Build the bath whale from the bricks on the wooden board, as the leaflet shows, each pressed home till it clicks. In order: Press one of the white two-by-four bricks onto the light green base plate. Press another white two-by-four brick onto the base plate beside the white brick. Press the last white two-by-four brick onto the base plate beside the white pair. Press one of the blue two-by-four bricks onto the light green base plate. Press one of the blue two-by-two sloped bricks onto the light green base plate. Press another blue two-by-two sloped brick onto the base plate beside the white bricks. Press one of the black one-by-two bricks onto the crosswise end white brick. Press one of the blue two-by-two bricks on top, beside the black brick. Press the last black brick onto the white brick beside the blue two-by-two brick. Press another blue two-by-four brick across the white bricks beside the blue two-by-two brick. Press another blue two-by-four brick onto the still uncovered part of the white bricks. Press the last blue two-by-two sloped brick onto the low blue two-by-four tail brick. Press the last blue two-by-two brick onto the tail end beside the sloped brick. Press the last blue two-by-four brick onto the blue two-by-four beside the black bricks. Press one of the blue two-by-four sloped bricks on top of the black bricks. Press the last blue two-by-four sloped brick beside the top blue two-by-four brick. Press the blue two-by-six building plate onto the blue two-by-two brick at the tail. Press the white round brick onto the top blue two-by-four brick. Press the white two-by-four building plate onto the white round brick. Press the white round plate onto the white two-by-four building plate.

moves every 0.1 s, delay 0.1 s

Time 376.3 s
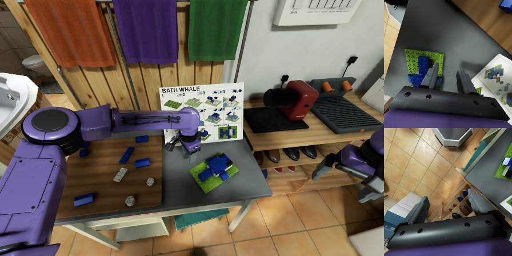C545 R596609293500600500418500557094e631585223 L488644344500600501452500587045e417567305

L427500512499509501500e447505481
L427500512500510500500e450506479
L428500512500511500500e453507477
L428499512500511500500e457508476
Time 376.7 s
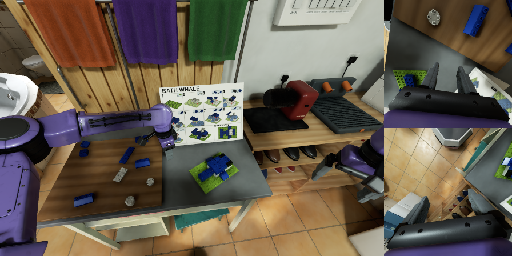C545 R596609293500600500418500557094e631585223 L465644348501600500461500592045e400568298

L428499512500511501500e461508475
L428499512500511501500e465509475
L429499512500511501500e469510476
L429499512500511500500
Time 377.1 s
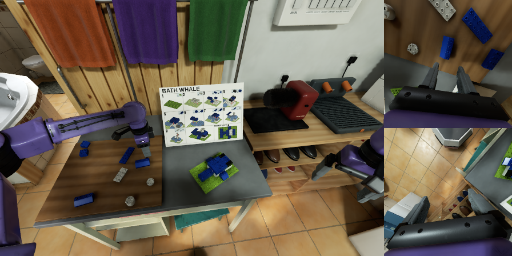C545 R596609293500600500418500557094e631585223 L444644352500600500472500596045e390570292

L428499512500511500500
L428499512500511500500
L428499512500511501500
L429499512500511501500e486509484
